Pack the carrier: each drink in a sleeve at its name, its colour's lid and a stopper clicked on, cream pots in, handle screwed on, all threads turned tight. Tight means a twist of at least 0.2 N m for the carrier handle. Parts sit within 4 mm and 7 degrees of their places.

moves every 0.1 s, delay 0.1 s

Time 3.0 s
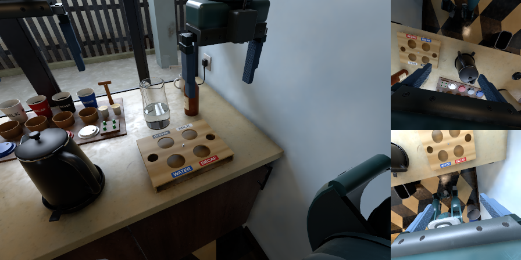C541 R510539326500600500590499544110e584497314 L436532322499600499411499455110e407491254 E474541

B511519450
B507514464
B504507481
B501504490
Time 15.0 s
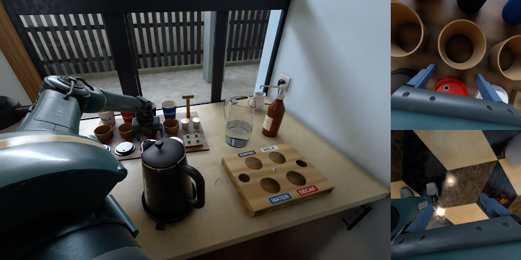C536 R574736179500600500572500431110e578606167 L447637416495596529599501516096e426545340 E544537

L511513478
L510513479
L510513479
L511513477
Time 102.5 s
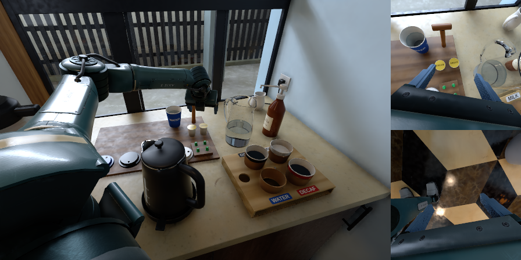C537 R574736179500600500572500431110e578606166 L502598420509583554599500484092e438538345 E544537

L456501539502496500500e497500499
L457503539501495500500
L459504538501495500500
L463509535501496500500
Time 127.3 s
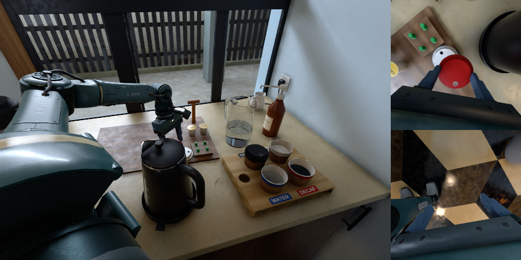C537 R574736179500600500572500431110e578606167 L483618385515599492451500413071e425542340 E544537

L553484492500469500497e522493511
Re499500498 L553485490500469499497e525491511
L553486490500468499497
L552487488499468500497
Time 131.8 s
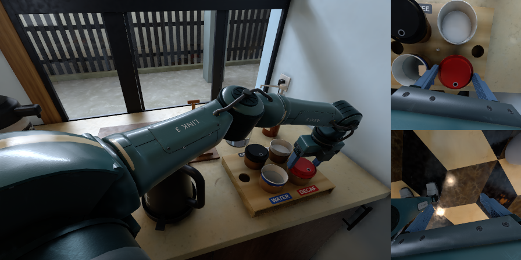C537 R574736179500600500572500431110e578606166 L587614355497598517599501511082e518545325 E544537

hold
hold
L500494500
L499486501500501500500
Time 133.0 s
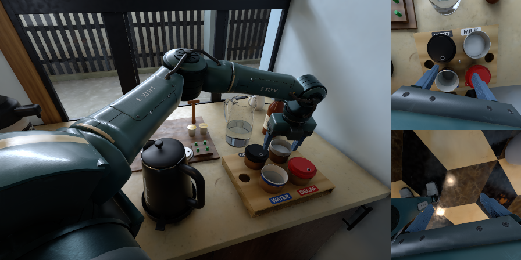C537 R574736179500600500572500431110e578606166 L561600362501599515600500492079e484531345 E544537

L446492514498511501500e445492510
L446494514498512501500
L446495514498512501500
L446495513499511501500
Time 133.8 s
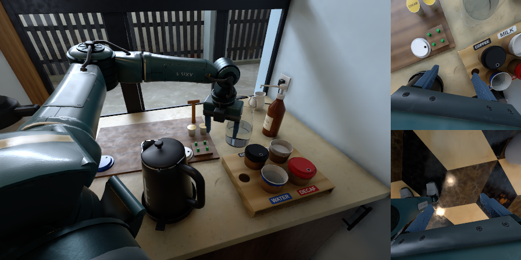C537 R574736179500600500572500431110e578606166 L515595373504599510591500459079e439532345 E544537

L445499510499512501500
L445501510499512501500
L445503509499511501500
L445504508499512501500
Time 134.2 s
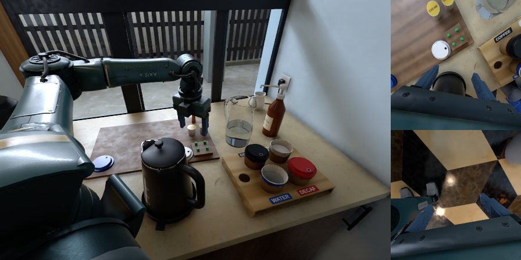C537 R574736179500600500572500431110e578606166 L491595378505600507583500444079e420537337 E544537

L445505506498512501500
L445507505498512501500
L445509504499512502500
L445510503500511502500
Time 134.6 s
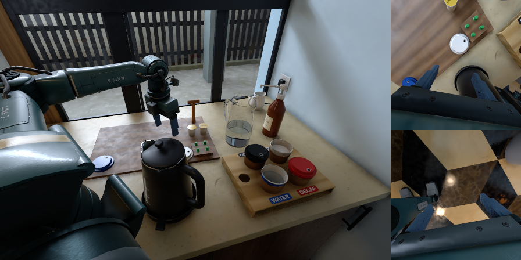C537 R574736179500600500572500431110e578606166 L465598380504600504570500429079e408541327 E544537

L445512501499511502500e478513474
L445515500499512501500e480514475
L447517499499512501500
L447518498500511502500
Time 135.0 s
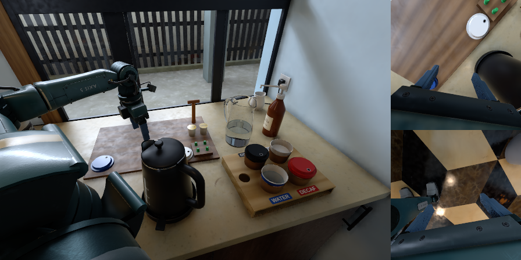C537 R574736179500600500572500431110e578606166 L442604380504600502557500418079e399547316 E544537

L448520497500511502500
L448522496499511502500
L450525496499511502500e492507485
L453528496500511501500e493508485
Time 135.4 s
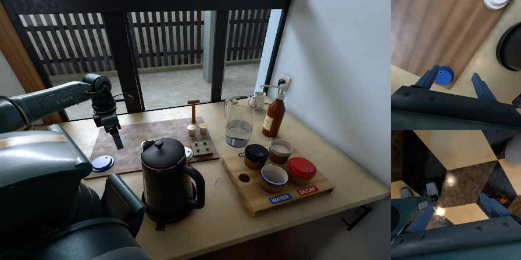C537 R574736179500600500572500431110e578606166 L422612379502600500545500411079e394549308 E544537

L461530496500509501500e496506491
L469530496500506501500
L483524498500504501500
L492517499
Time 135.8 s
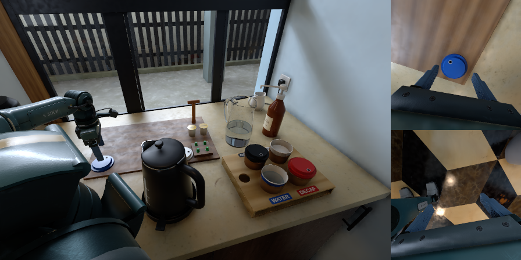C537 R574736179500600500572500431110e578606166 L407624377501600500534500406079e393551305 E544537

L498508500
L500503500
hold
hold
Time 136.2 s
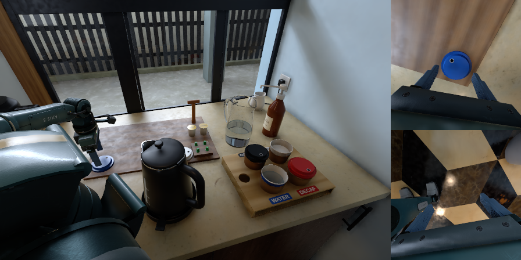C537 R574736179500600500572500431110e578606166 L406627377500600500533500406079e393551306 E544537

L500500500
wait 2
L499505499
L499510498
L499514498
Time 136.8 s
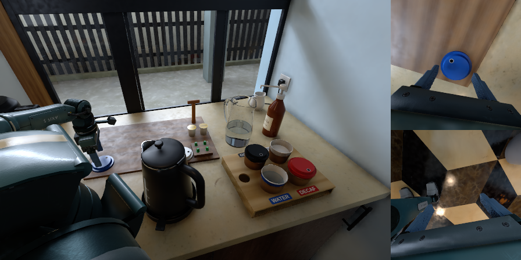C537 R574736179500600500572500431110e578606166 L406630376500600500533500406079e393551306 E544537

L499515499501500500497
L500513500501500500497
L500509500500500500497
L500505501e501502500
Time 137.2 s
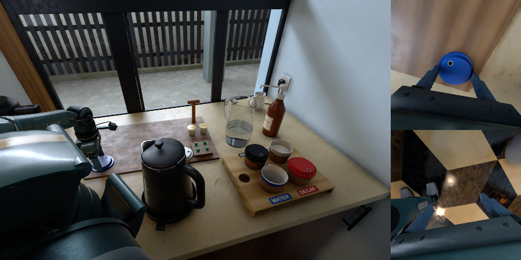C537 R574736179500600500572500431110e578606166 L405635376500600500533500406073e394551308 E544537

L500502500500500500497
hold
L500502500500500500497
L500502500500500500497
L500502500500500500497
L500500500500500500497
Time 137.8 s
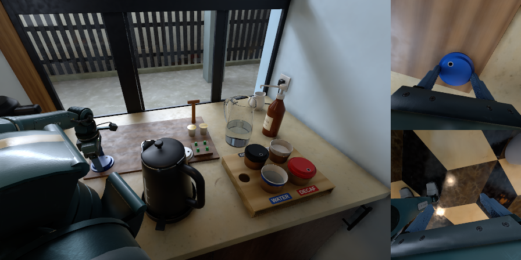C536 R574736179500600500572500431110e578606166 L405635376500600500533500406072e394551308 E544537

L500494500500500500497
L503486501500501500500
L514477502500507500500
L527472503500513500500
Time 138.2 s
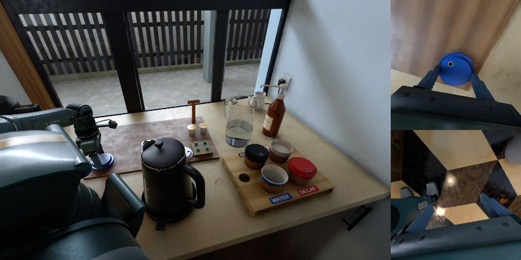C537 R574736179500600500572500431110e578606166 L409628377500600500527500404072e393550307 E544537

L539471505500518500500e504498508
L547472507500522500500e507497513
L551474507500524500500e511495520
L552477505500524500500
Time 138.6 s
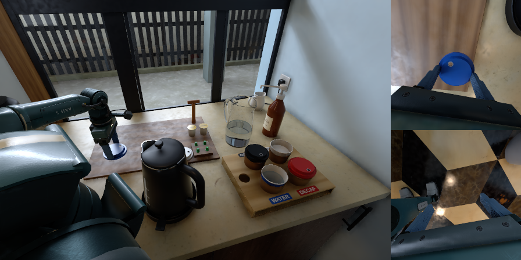C537 R574736179500600500572500431110e578606166 L426618379500600500500500400072e396549311 E544537

L554478505500525500500
L554480504500525500500
L554482503500525500500
L555483501500525500500
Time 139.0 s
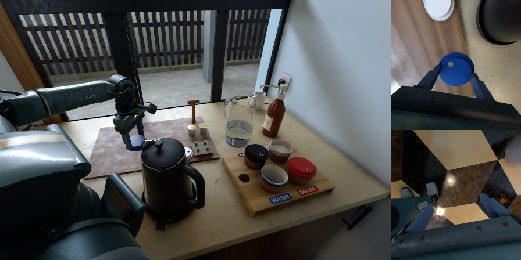C537 R574736179500600500572500431110e578606166 L449609381500600500464500407072e403544322 E544537

L555484499500524500497
L555485498500524500497
L555486496500525500497
L555488494500525500497
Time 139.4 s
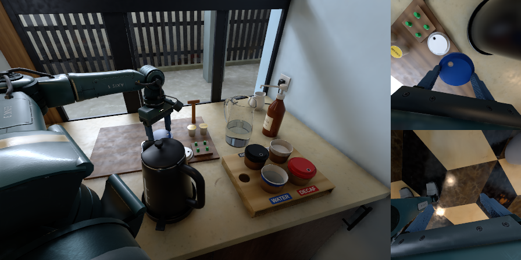C537 R574736179500600500572500431110e578606166 L473603380499600500433500426072e415539333 E544537

L555489492500524499497e534485521
L556490490500523499497
L556491488500523500497
L555494486500524500497
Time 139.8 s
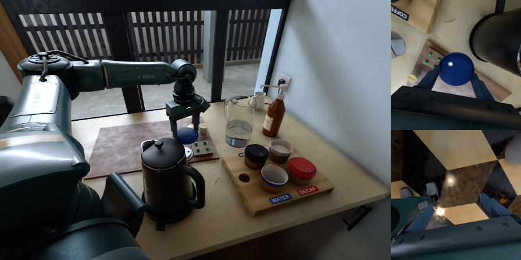C537 R574736179500600500572500431110e578606166 L496598376500600500411500454072e430533342 E544537

L555495484500523500497
L555496482500523499497e543490511
L554497481500522499497
L553498480500522500497
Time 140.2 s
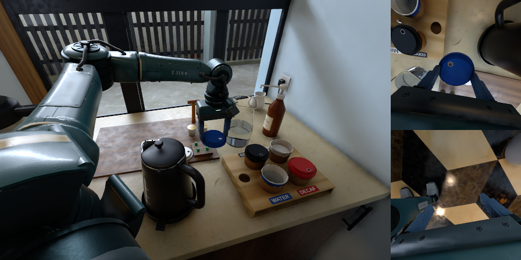C537 R574735179500600500572500431110e578606166 L523596368500600500400500490072e449529347 E544537

L553500479500522500500
L553501479500522500500
L552503477500522499500
L551505477500521499497e547501495
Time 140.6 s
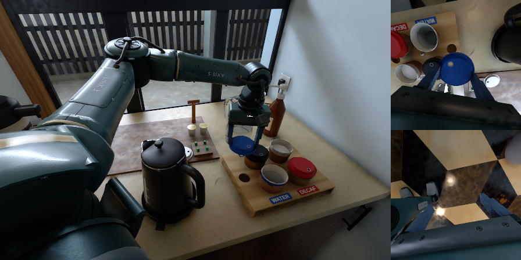C537 R574735179500600500572500431110e578606166 L542597360500600500402500519072e469529348 E544537

L546509479501519500497e544501492
L538512483501515500497
L524514489500510500497
L512512495500505499497
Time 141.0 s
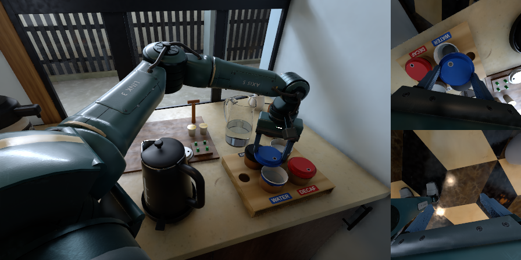C537 R574735179500600500572500431110e578606166 L559602352499600500409499542072e485531345 E544537

L504508498500502499500
hold
hold
L500500501
hold
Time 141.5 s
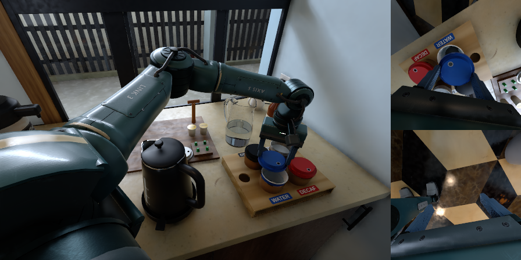C537 R574735179500600500572500431110e578606166 L559604352500600500409500543072e486532345 E544537

L500500500
hold
hold
L503502495500499500500
L505505490500498500500
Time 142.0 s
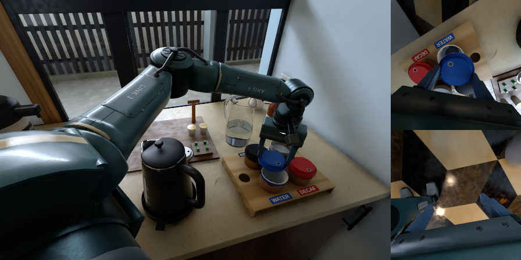C537 R574735179500600500572500431110e578606166 L560604352500600500409500542072e487532344 E544537

L506508488500497500497
L505511490500497500497
L504515493500498500497
L502517497500499500497
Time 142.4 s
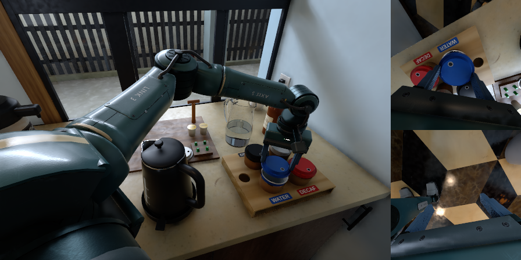C537 R574735179500600500572500431110e578606166 L562609347500600500408500539072e489534344 E544537

L501517500500499500497
L500517500500499500497
L500516500500500500497
L499515499500500500497
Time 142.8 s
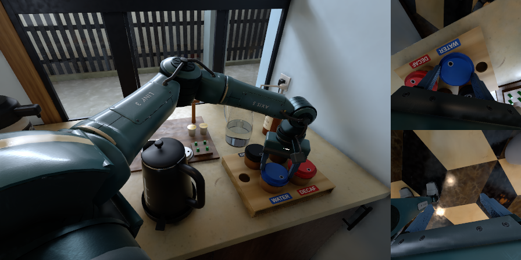C536 R574735179500600500572500431110e578606166 L563614347500600500407500537072e490538344 E544537

L499517499
L499518499
hold
L499517499
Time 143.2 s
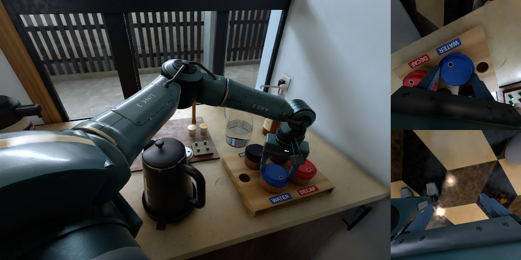C536 R574736180500600500572500431110e578606167 L563615348500600501407500537073e491538344 E544537

hold
hold
L499512499
L499507499499501500510
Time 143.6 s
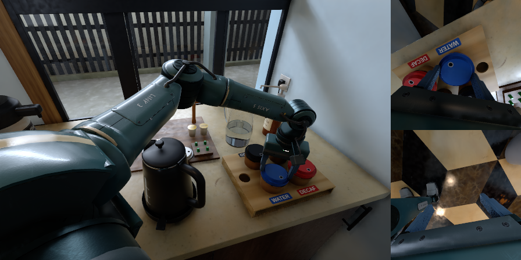C536 R574736180500600500572500431110e578606167 L563615348500600501407500537073e491538344 E544537

L499504499499501500509
L499502499
hold
hold
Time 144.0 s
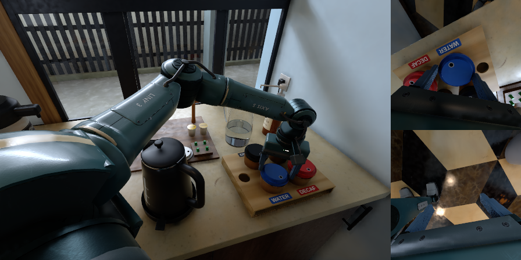C537 R574735179500600500572500431110e578606166 L562615347500600500407500537082e490538344 E544537

hold
hold
hold
L499496500
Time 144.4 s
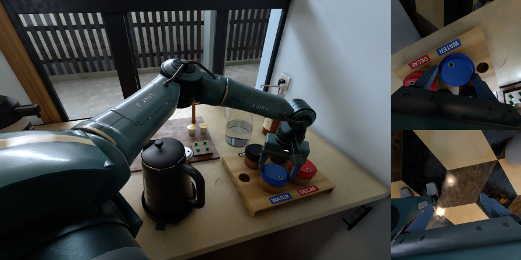C537 R574735179500600500572500431110e578606166 L563615347500600500407500538082e490538344 E544537

L498489499
L497481497
L492478494500500500497
L483480488
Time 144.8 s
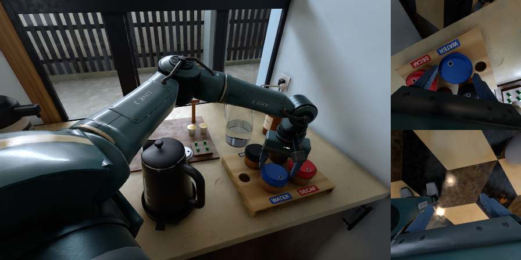C537 R574735179500600500572500431110e578606166 L561608346500600500407500538079e488534344 E544537

L474485480
L467492475e471486506
L464497474
L467499476
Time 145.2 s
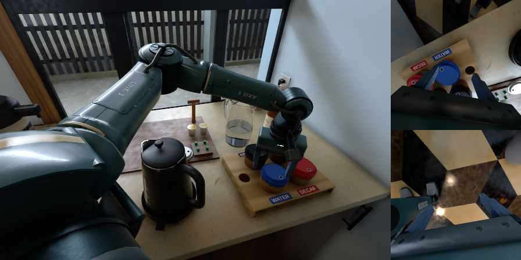C537 R574735179500600500572500431110e578606166 L550604338500600501407500538079e476529347 E544537

L472500479
L480501485
L487501490
L494500495
